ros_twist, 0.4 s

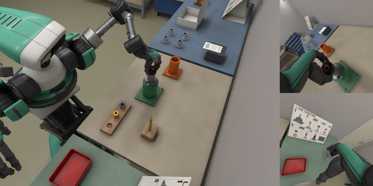R 413 -294 1235, 0 0 -100, 93 -36 0, 96, tips 15 -12 123, 21 106 124, 4 106 125, -13 107 122, -28 104 102. L 462 326 1076, -1 0 -100, -17 -98 0, 42, tips 15 -17 124, 24 -74 126, 6 -75 125, -10 -40 61, -21 -40 55. Base. Camera 796 -253 1708, -36 52 -78, 81 59 1

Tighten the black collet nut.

right_twist: {linear: {x: 0.000, y: 0.000, z: 0.000}, angular: {x: 0.00, y: 0.00, z: 0.00}}
right_gripper: {position: 0.096}
right_thumb: {thumb_x: 0.000, thumb_y: 0.000, thumb_z: 0.000}
right_index: {index_x: 0.000, index_y: 0.000, index_z: 0.000}
right_middle: {middle_x: 0.000, middle_y: 0.000, middle_z: 0.000}
right_ring: {ring_x: 0.000, ring_y: 0.000, ring_z: 0.000}
right_little: {little_x: 0.000, little_y: 0.000, little_z: 0.000}
left_twist: {linear: {x: 0.002, y: 0.000, z: -0.001}, angular: {x: -0.01, y: 0.00, z: -2.04}}
left_gripper: {position: 0.028}
left_thumb: {thumb_x: -0.001, thumb_y: -0.003, thumb_z: -0.002}
left_index: {index_x: 0.000, index_y: 0.000, index_z: 0.000}
left_middle: {middle_x: 0.000, middle_y: 0.000, middle_z: 0.000}
left_ring: {ring_x: 0.000, ring_y: -0.001, ring_z: -0.004}
left_little: {little_x: -0.001, little_y: -0.002, little_z: -0.006}
cmd_vel: {linear: {x: 0.000, y: 0.000}, angular: {z: 0.000}}
